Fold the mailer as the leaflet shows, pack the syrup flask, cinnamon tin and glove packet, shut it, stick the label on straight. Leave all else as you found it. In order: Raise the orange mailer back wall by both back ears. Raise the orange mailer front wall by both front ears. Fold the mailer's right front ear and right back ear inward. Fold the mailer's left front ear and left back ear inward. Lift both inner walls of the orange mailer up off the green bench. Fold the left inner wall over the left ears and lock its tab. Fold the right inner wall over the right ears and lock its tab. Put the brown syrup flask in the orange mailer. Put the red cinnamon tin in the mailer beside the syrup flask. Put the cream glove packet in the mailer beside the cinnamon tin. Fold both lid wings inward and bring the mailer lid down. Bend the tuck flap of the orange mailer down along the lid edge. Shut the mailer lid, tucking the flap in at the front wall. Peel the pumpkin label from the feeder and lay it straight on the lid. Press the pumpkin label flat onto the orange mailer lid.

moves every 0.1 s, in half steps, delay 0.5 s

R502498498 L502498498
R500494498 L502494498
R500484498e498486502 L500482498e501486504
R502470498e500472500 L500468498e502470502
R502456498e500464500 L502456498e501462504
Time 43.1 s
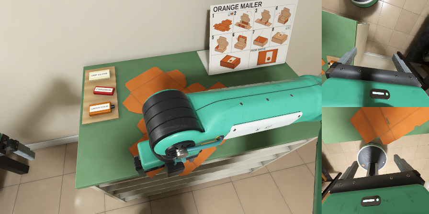C556 R502608279500600500596500528110e592567297 L396615284500600500404500472110e341573209

R502450496e498460500 L502450498e501460504
R500454498e498460502 L502454498e501460504
R500458498e498460502 L500458498e501460504
R502456498e500458500 L500456498e502458502
R502458498e500462500 L502456498e502460502
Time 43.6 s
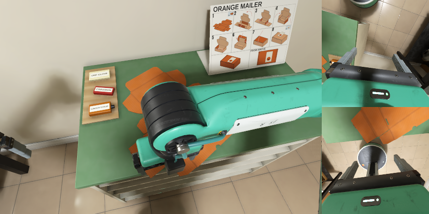C556 R502604279501600499596500528110e592563297 L396611284500600500404500472110e341570209

R502464498e500468502 L502462498e501464504
R502462498e500464502 L502462498e501462504
R500456498e500458500 L500456498e502458502
R500460498e498464500 L500460498e502464502
R502470498e500474502 L502470498e501472504
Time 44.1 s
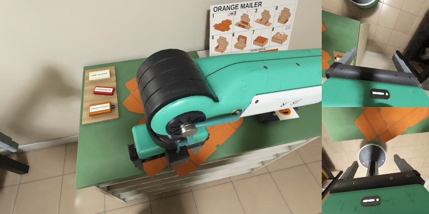C556 R502591279501600499596500528110e592551297 L396598284500600500404500473110e341558209

R502482498e500478502 L502482498e500476504
hold
hold
hold
hold
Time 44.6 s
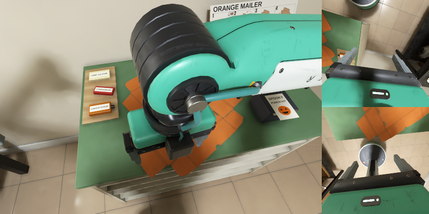C556 R502581279501600500596500528110e592541297 L396588284500600500404500472110e341547209

hold
B500497501
B500488503
B500474505
B500461508
B500451510
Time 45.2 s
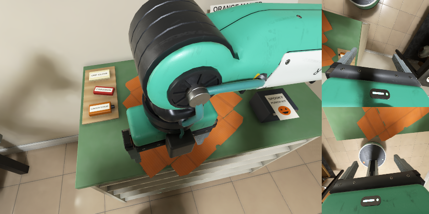C556 R502579279501600499596500528110e592538297 L396586284500600500404500472110e341544209

B500444511
B500440512
B500440513
B500441512
B500446511
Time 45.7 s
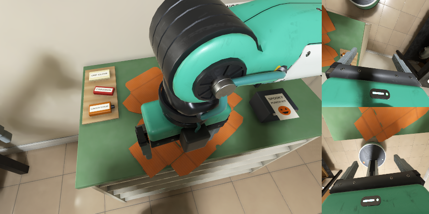C556 R509579281501600500595499530110e600538301 L404587285501600500404501471110e351544210

B500454509
B500465507
R495498495 B500477505
B500490502
hold
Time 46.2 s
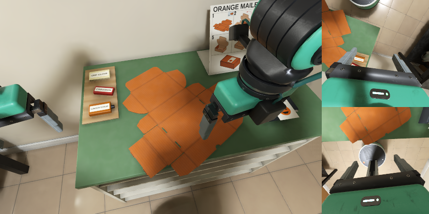C556 R536579292501600499594500534110e624538316 L430586290500600500406500467110e380544212

hold
hold
hold
hold
hold
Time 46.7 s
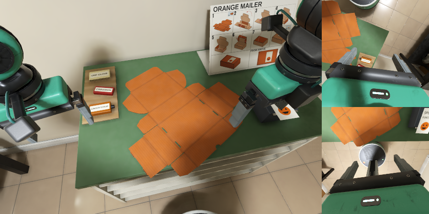C556 R550579298500600499593500536110e637538324 L445586294500600500407500464110e395544214

hold
hold
hold
L504500502502500500500
L505504511506500501500
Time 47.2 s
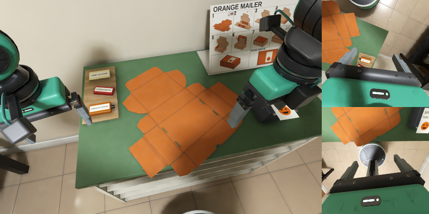C556 R550579297501600499593500536110e637538323 L444586294500600500407500464110e395544214

L508508519510500499500
L511510528514498500500
L514512536520498500500
L516514546524500499500
L520516553528500499500
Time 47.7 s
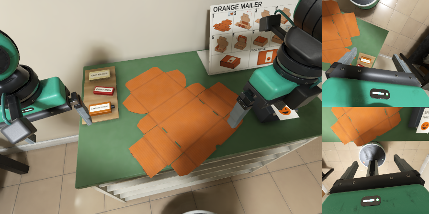C556 R549579297501600500593500536110e637538323 L444587294500600500407500464110e395544215

L525514560532502498500
L530512566537504496500
L536508569541506495500
L544502572545508493500
L549492573547510492500
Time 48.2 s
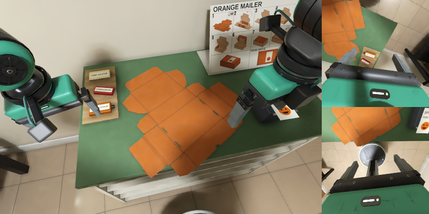C556 R549579297501600500593500536110e637538323 L447590303501599515407506464110e395547217

L556484571551516492500
L560476568555520495500e504528515
Re500500500 L563464560557524495500e504524513
Re500500500 L564454552559530499500e505526511
L561448542562536506500e505526509
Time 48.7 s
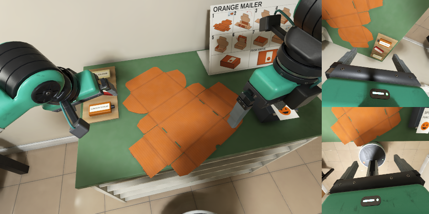C556 R549579297501600500593500536110e637538323 L455593322506587549406522473110e396553220

L559444529563540514500e501520504
L557446515564544522500e505518507
L556456501563546530500e501510504
L556468485560548536500e503506506
L556490471555550543500e502508502
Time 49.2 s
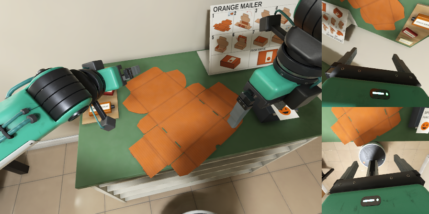C556 R550579297501600500593500536110e637537323 L471586340524552582406532507110e397561224

L556506458554554549500e503502504
L551532444548556550500e502506502
L545560433540556553500e502506502
L535572428536558555500e501498504
L523588424528560554500e501500506
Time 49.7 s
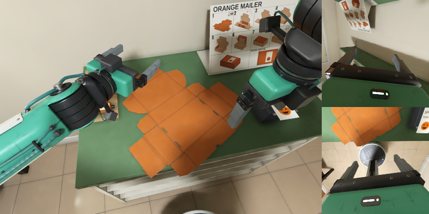C556 R550580297501600499593500536110e637538323 L487574343554512583417492555110e398564225

L511590425520556553500e503500508
L499592427511552554500e506496515
L488584436506548553500e506498515
L477578445500540552500e508500517
L469568456496532552500e511496524
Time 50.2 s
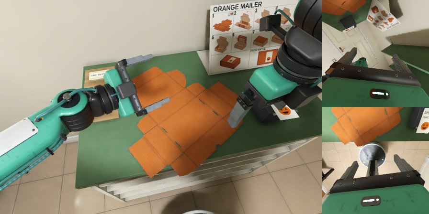C556 R550579297501600500593500536110e637537323 L500585328585516550471435570110e398564225

L462558469494524552500e511496524
L456544482494514552500e511500522
L455534490494508550500e511500522
L454526498496502546500e511496524
L453516506499498544500e511494522
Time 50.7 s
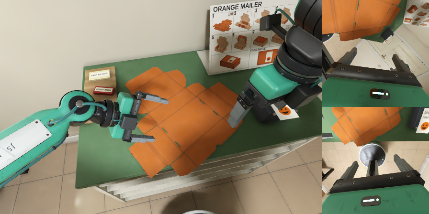C556 R549579297500600500593500536110e637537323 L498610309582556511539430561110e399564228

L457506509501496540500e510498519
L458500511504494537500e510496517
L462502511502492531500e508500515
L466494514505492527500e508496513
Re500504502 L472496511505494523500e509502511
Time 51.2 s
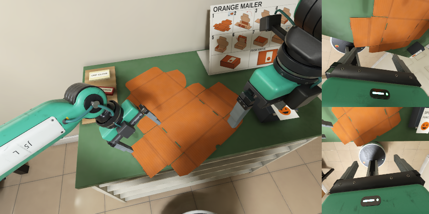C556 R550579297501600500593500536110e637538323 L485622305548587499572461557110e401563233

L479492507504494519500e507500511
L483496504502494514500
L489492505
L496498500501500504500
hold
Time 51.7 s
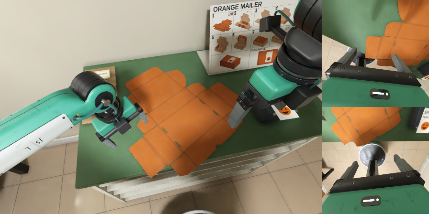C556 R550579297501600499593500536110e637537323 L474623309518598503578484561110e403562236

L502498498500500500500
hold
hold
hold
hold
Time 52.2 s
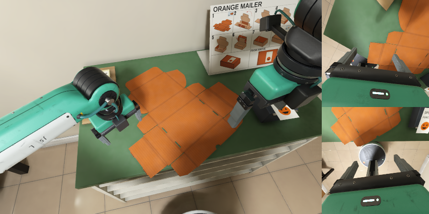C556 R550579297501600499593500536110e637538323 L470622311507600505577491563110e404561238

L502498496
hold
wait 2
R495502507498510502500 L502500500
R486504518498522502494 L503502504500500500494
R475510535496538503500 L505508509
